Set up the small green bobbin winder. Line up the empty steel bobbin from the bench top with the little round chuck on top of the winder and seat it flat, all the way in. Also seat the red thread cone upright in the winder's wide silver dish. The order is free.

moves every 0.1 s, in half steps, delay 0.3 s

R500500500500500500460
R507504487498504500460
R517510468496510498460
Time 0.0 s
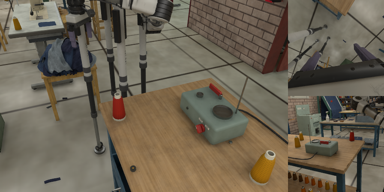C537 R430605494501600500462501408110e517568488

R532518442493516495500
R542524421491522493460
R550526406489528493460
R553528400487530493465
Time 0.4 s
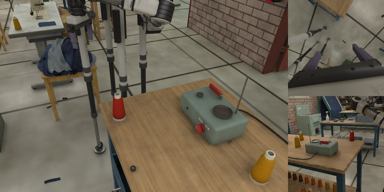C537 R433607488502600498456499410088e520570487

R555530397487530493500
R553530398487530491500
R553530398487530491500
R553528400487530493500
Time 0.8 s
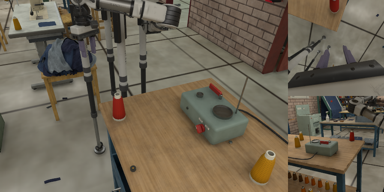C537 R444613468505599489438495421038e528575486

R553528400487530493500
R553528398487530493500
R553530398487530491500
R553528398487530491500
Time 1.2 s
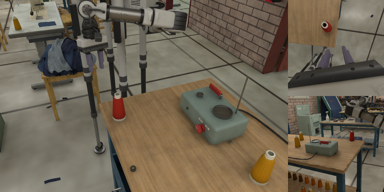C537 R454619447507598480423492437038e535579486

R551528400487532491500
R551528400487532493500
R551528398487530493500
R551528398487530493500e509530495
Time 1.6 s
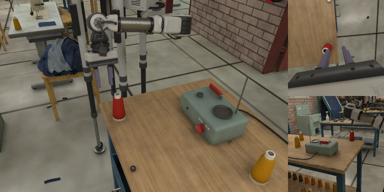C537 R465625426507595470411492456038e540583486

R549528398487530493500e505534493
R549528400487530493500
R549530400487530493500
R549532400487530491500
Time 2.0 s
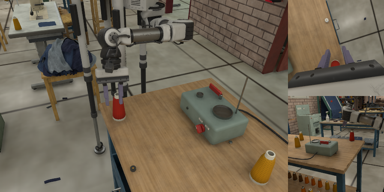C537 R475631405503592462403494477038e542590485

R547536400487530491500
R546540404487530493500
R542548411489522495500
R538554421494512499500
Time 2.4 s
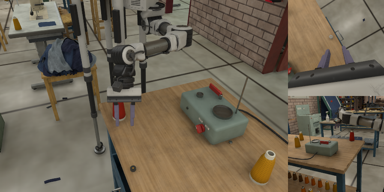C537 R485638384499589454400498498038e540596483

R526552443
R514544466
R504528483
R499512494
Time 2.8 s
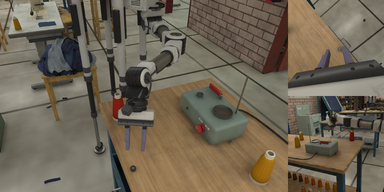C537 R494648368496587451400500509038e532603480

hold
hold
R500500500
hold
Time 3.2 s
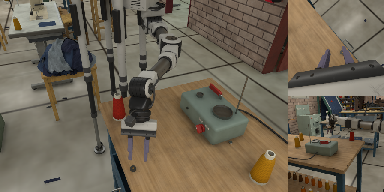C537 R494652366495587450400500509038e530605480

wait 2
R494512503
R487526506
R483540506
R481548506
R485550506
R489546505
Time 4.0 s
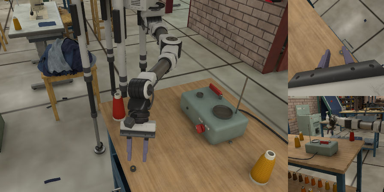C537 R493655367495587450400500509038e530607480

R496534502
R500522500
R500512500
hold
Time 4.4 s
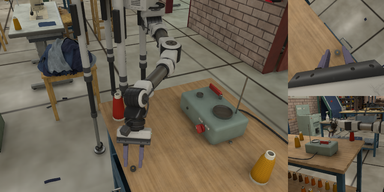C537 R490665368495587450400500509038e530612480

hold
hold
R500500500500500500462
hold
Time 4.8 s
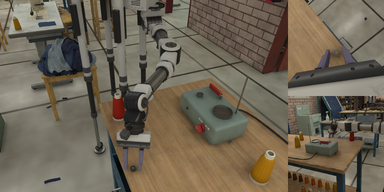C537 R490667368496587450400500509038e530612480

hold
hold
hold
hold
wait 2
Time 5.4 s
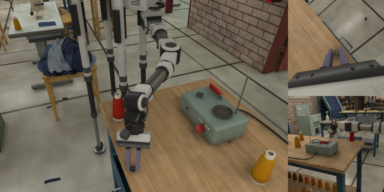C537 R490667368496587450400500509020e530612480

R502476502
R507452505
R523430524500498500500
R539426544500496500500
R557434564500496500500
R567448575e610476544
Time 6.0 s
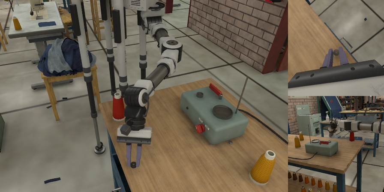C537 R491659370496587450400500508020e534608481

R574460582502496500500
R576468584
R576472586502496502500
R576472586500496502500
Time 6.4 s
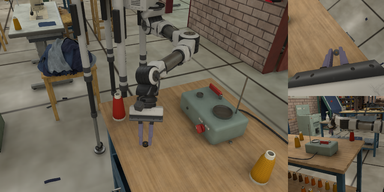C537 R505647384498586450400501506020e556602489

R576472586500496500500
R576470584502496500500
R576470584502496500500e569490581
R576472586502496500500
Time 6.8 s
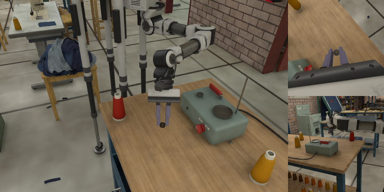C537 R518642399498586449400500503020e570599500

R578476586500496500500
R578480586500496500500
R578484588
R578488588502496500500
